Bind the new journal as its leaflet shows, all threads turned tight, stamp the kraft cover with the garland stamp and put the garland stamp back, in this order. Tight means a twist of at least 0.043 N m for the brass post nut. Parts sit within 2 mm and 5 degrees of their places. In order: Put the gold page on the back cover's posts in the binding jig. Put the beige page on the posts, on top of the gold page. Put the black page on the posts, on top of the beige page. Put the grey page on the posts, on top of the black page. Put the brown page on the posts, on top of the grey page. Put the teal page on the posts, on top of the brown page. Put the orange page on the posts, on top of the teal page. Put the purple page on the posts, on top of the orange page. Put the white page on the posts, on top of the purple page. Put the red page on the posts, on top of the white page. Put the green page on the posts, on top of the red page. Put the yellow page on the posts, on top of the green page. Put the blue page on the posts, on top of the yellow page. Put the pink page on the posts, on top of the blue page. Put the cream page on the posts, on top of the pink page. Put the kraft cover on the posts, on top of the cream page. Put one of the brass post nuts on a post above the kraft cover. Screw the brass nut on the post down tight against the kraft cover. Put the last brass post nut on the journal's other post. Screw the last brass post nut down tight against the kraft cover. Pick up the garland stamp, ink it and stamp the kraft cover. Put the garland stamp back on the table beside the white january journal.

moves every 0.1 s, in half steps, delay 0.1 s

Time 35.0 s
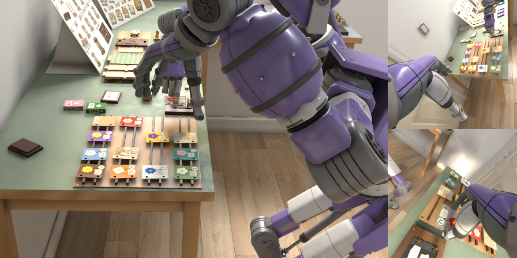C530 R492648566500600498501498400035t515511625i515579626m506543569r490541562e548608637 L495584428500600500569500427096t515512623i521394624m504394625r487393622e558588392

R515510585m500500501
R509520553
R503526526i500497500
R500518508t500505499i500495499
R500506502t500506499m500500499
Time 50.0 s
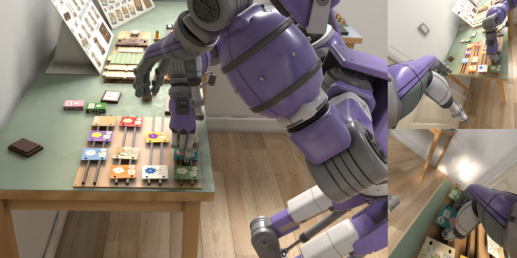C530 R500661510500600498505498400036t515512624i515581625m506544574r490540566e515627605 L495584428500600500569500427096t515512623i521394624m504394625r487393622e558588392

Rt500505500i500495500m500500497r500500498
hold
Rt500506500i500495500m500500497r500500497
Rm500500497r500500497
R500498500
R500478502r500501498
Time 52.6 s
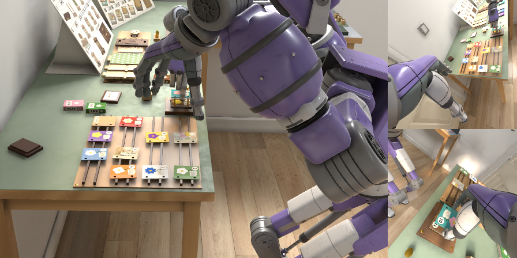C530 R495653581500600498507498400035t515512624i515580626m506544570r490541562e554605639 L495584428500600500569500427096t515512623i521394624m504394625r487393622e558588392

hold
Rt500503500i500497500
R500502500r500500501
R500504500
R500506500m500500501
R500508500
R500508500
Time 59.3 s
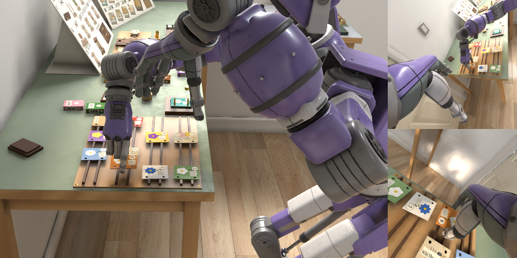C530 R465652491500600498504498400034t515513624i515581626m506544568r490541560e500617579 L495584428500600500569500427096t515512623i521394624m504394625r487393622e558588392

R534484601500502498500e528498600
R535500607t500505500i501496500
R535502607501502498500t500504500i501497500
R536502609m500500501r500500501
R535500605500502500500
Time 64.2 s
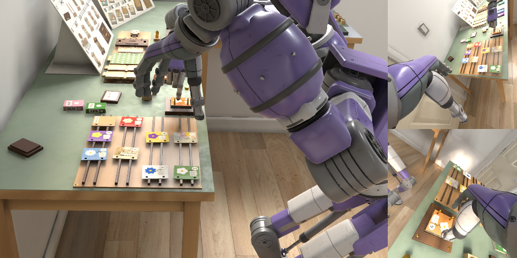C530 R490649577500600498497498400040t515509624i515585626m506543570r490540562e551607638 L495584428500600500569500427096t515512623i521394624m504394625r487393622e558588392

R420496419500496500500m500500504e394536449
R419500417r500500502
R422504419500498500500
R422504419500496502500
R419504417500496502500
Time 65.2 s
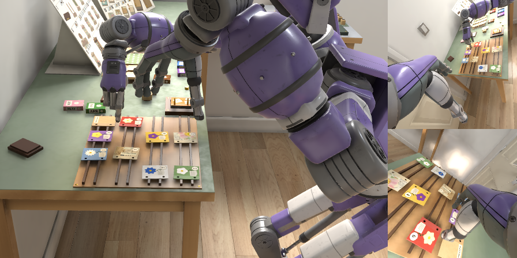C530 R450649536501600498504498400040t515509624i515585626m506543574r490540566e506615598 L495584428500600500569500427096t515512623i521394624m504394625r487393622e558588392

R450528451500498502500
R470528471
hold
R496504499
hold
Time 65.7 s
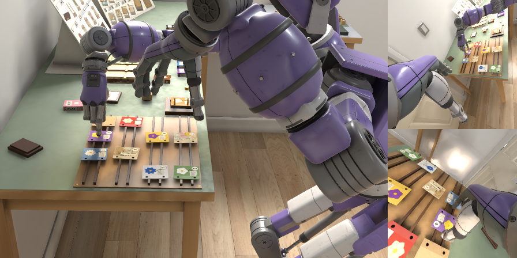C530 R443654528501600498505498400040t515509624i515585626m506543574r490540566e501614588 L495584428500600500569500427096t515512623i521394624m504394625r487393622e558588392

hold
R500518498
R500532498
R500536498
R498528500t500502500i500498500
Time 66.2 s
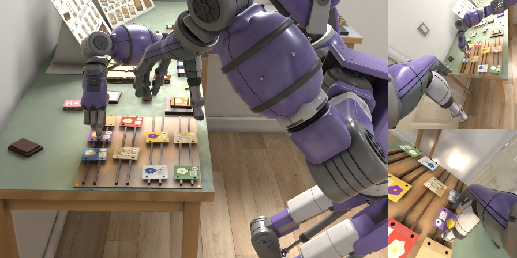C530 R442659528500600498505498400040t515509624i515585626m506543574r490540566e502617587 L495584428500600500569500427096t515512623i521394624m504394625r487393622e558588392

R500520500t500504500i500496500
R500510500t499500500i499500500
Rt500504500i500496500m500500499r500500499
Rt500505500i500495500m500500497r500500497
hold
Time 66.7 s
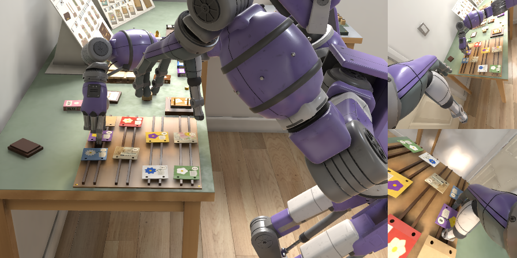C530 R442661528500600498505498400035t515512625i515581626m506544573r490540564e502618587 L495584428500600500569500427096t515512623i521394624m504394625r487393622e558588392

Rt500505500i500495500m500500497r500500497
Rt500506499m500500497r500501497
Rm500500497
R500496500
R500476500t500504500i501496499
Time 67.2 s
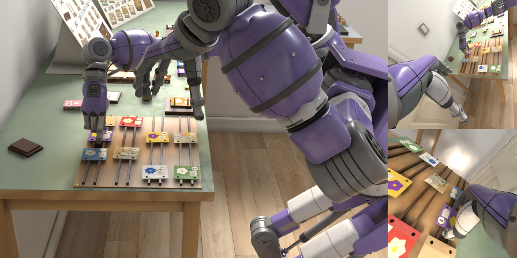C530 R442661528500600498505498400034t515513624i515580626m506544568r490541560e502618587 L495584428500600500569500427096t515512623i521394624m504394625r487393622e558588392

R505452505t500502500i501497499m500500501r500500501
R522438523m500500502
R542442545i500498500r500500502
R562460565m500500502e540494591
R573486574t500503500i500497500e554502598
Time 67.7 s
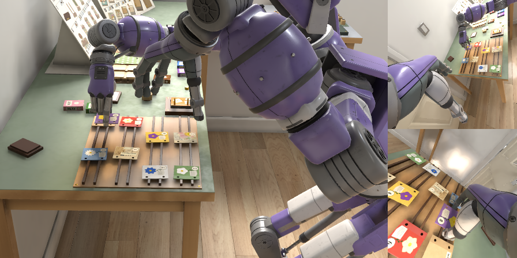C530 R450649536500600498504498400035t515512624i515581625m506543570r490541562e506615599 L495584428500600500569500427096t515512623i521394624m504394625r487393622e558588392

R578500579t500504500i500495500e564506599
R578502579t500505500m500500499r500500499
R580502581m500500498
R578500579t501505500
R578502579t501504500r500500499
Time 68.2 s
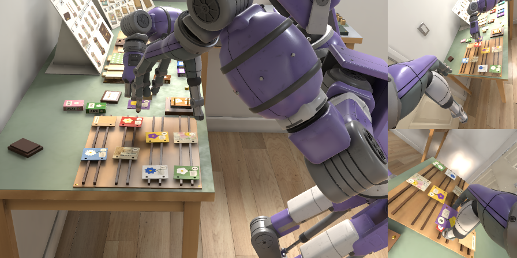C530 R470648556499600498504498400034t515513624i515580625m506543569r490541561e524615622 L495584428500600500569500427096t515512623i521394624m504394625r487393622e558588392

R576502578i500496500
R578500581t500503500i501497500m500500501
R578500579500498498500r500500501
R572504572
R561510563t500505500i500495500
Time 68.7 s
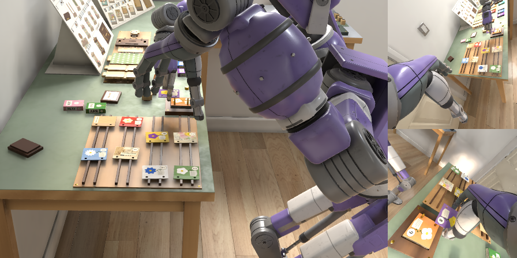C530 R489649576499600498505498400034t515512624i515580626m506543570r490541562e548609637 L495584428500600500569500427096t515512623i521394624m504394625r487393622e558588392

R539520542m500500499
R519526520t500506500r500500499
R505520505t500505499m500500498
Rt500504499i500496499m500500499
Rt500503500
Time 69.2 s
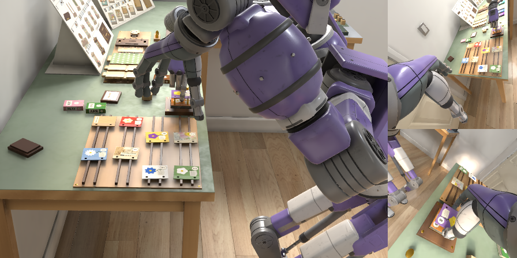C530 R495653581500600498505498400034t515513624i515580626m506543568r490541561e555606639 L495584428500600500569500427096t515512623i521394624m504394625r487393622e558588392

Ri501497500m500500501
Rt500503500m500500502r500500501
R498502500t500504500i500497500
R498506500t500505500i500495500
R500508500m500500499r500500499
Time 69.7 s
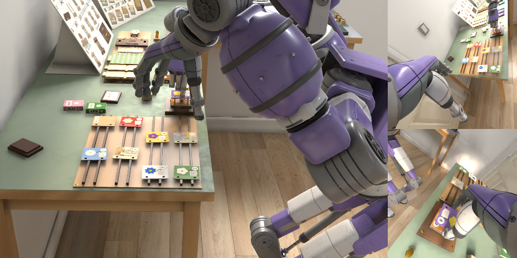C530 R495653581500600498505498400034t515513625i515580625m506543570r490541562e555606639 L495584428500600500569500427096t515512623i521394624m504394625r487393622e558588392

R500508500i500494500
R500508500i500495499m500500498
R500510500i500496499
R500516500t500504500i501497500
R500520500m500500501r500500501
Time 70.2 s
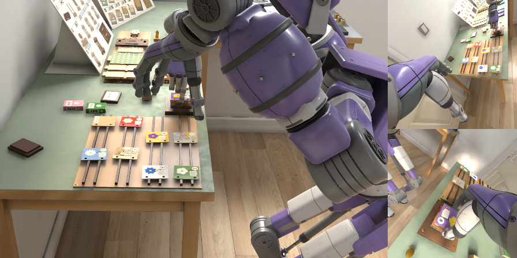C530 R495656581500600498505498400034t515513625i515580625m506543568r490541561e555607639 L495584428500600500569500427096t515512623i521394624m504394625r487393622e558588392

R500518500500502500500i501496500
R500514500t500505499i500495499
Rr500500499
Rt500506499i500495500m500500499
Rt500504500i500496500
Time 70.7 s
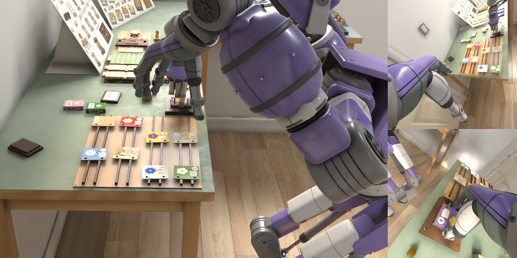C530 R495659581500600498504498400034t515513624i515580625m506544569r490541561e555607639 L495584428500600500569500427096t515512623i521394624m504394625r487393622e558588392

Rt500503500i500497500
Rt500502500i500498500m500500501r500500501
Rt500501500i500499500m500500501r500500501
Rt500500499i500501500r500500499
Rt500499500i500501500r500500499
Rt500498500i500502500m500500499
Rt500497500i500503500
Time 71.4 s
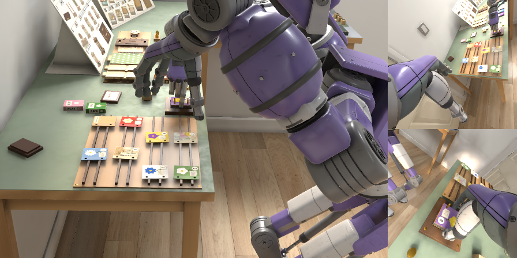C530 R495659581500600498504498400036t515511624i515582625m506543569r490541560e555607639 L495584428500600500569500427096t515512623i521394624m504394625r487393622e558588392

Rt500497500i500503500m500500499r500500501
Rt500498500m500500503r500499503
R500494500m500500505r500499504
R500466498m500500505r500499504
R499438488e494486500
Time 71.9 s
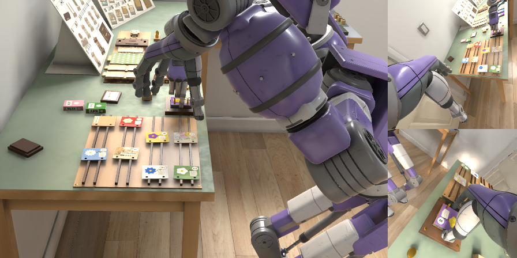C530 R495656581500600498504498400041t515508624i515585625m506543572r490540564e555607639 L495584428500600500569500427096t515512623i521394624m504394625r487393622e558588392

R494442454e473498492
R489468418m500500501r500500501e448520480
R486490396e431534470
R484498390e427532465
R486502390
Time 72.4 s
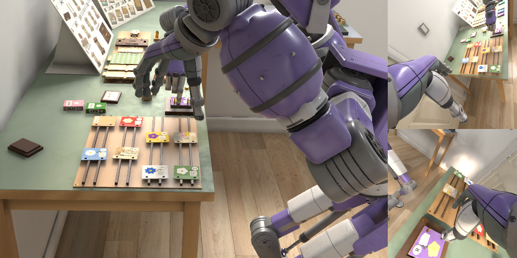C530 R492648561501600499504499400041t515508624i515585625m506543574r490540566e542611634 L495585428500600500569500427096t515512623i521394624m504394625r487393622e558588392

R487500392
R486502390
R484502390
R486502390
R487500392e433514430
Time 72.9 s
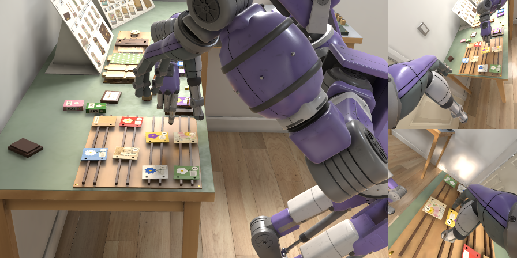C530 R488649533501600499504499400041t515508624i515585625m506543574r490540566e522618618 L495584428500600500569500427096t515512623i521394624m504394625r487393622e558588392

R487502394e436506426
R485502392
R485502392
R487502394
R488504396
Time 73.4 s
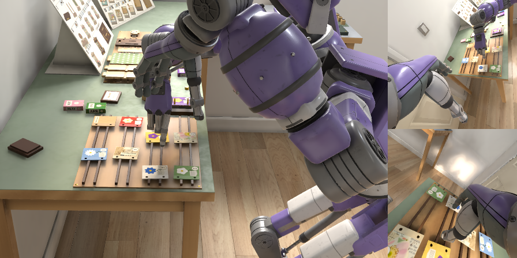C530 R485649506501600499504499400041t515508624i515585625m506543574r490540566e507620597 L495584428500600500569500427096t515512623i521394624m504394625r487393622e558588392

R488508404
R489520424
R493528448e492508459
R496522476
R498508492
